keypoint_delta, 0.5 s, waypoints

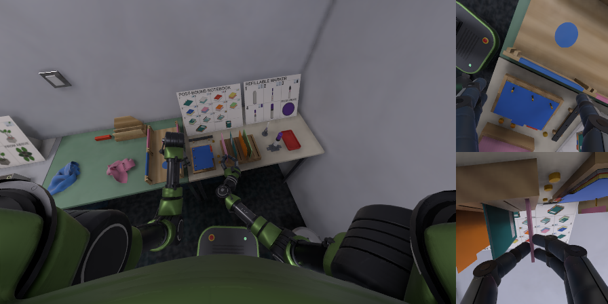R -2 780 442, -23 18 96, -97 0 -23, 1, tips 0 -9 145, 12 8 146, -12 9 146. L -265 747 438, 0 100 0, -55 0 83, 126, tips 0 75 145, 12 -74 147, -12 -74 147. Base. Head 2 58. Camera 1648, 0 85 52, 100 0 0

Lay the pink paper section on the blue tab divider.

R500485500495500499504500501t500530480i500476487m500476487 L500500500 B500500500
